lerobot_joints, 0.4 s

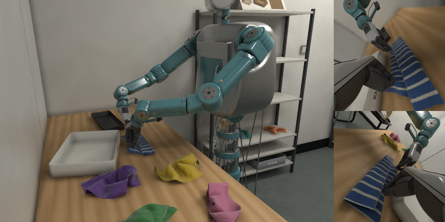R joints 50 25 -54 57 86 -63 -77, 516 -158 38, 4 0 -100, 7 100 1, 0, tips 15 45 125, 22 50 125, 7 48 125. L joints 49 6 -52 53 63 -53 -52, 530 1 38, 7 0 -100, -26 97 -2, 0, tips 10 -44 122, 19 -47 123, 3 -53 125. Torso joints 377. Base. Camera 800 1097 532, -36 -89 -29, -92 38 -2
{"right_j1.pos": 49.5, "right_j2.pos": 25.0, "right_j3.pos": -53.8, "right_j4.pos": 56.5, "right_j5.pos": 86.2, "right_j6.pos": -63.0, "right_j7.pos": -76.7, "right_grip.pos": 0, "right_thumb_x.pos": 15.0, "right_thumb_y.pos": 44.9, "right_thumb_z.pos": 125.1, "right_index_x.pos": 21.7, "right_index_y.pos": 49.5, "right_index_z.pos": 125.4, "right_middle_x.pos": 7.3, "right_middle_y.pos": 47.7, "right_middle_z.pos": 125.4, "left_j1.pos": 48.6, "left_j2.pos": 5.6, "left_j3.pos": -52.1, "left_j4.pos": 52.9, "left_j5.pos": 63.2, "left_j6.pos": -53.0, "left_j7.pos": -52.0, "left_grip.pos": 0, "left_thumb_x.pos": 10.3, "left_thumb_y.pos": -43.6, "left_thumb_z.pos": 122.3, "left_index_x.pos": 18.7, "left_index_y.pos": -47.1, "left_index_z.pos": 123.2, "left_middle_x.pos": 3.4, "left_middle_y.pos": -53.1, "left_middle_z.pos": 125.0, "t1.pos": 376.6, "forward.pos": 0.0, "left.pos": 0.0, "turn_left.pos": 0.0}

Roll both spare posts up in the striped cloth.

{"right_j1.pos": 49.5, "right_j2.pos": 25.9, "right_j3.pos": -53.7, "right_j4.pos": 58.7, "right_j5.pos": 86.0, "right_j6.pos": -63.4, "right_j7.pos": -75.2, "right_grip.pos": 0, "right_thumb_x.pos": 15.5, "right_thumb_y.pos": 42.4, "right_thumb_z.pos": 124.0, "right_index_x.pos": 21.7, "right_index_y.pos": 51.0, "right_index_z.pos": 125.9, "right_middle_x.pos": 3.3, "right_middle_y.pos": 51.2, "right_middle_z.pos": 125.9, "left_j1.pos": 48.3, "left_j2.pos": 6.6, "left_j3.pos": -52.2, "left_j4.pos": 55.7, "left_j5.pos": 62.6, "left_j6.pos": -53.9, "left_j7.pos": -50.1, "left_grip.pos": 0, "left_thumb_x.pos": 18.0, "left_thumb_y.pos": -64.7, "left_thumb_z.pos": 112.5, "left_index_x.pos": 19.6, "left_index_y.pos": -36.0, "left_index_z.pos": 117.6, "left_middle_x.pos": 4.4, "left_middle_y.pos": -45.1, "left_middle_z.pos": 121.1, "t1.pos": 376.6, "forward.pos": -0.1, "left.pos": 0.1, "turn_left.pos": 0.0}
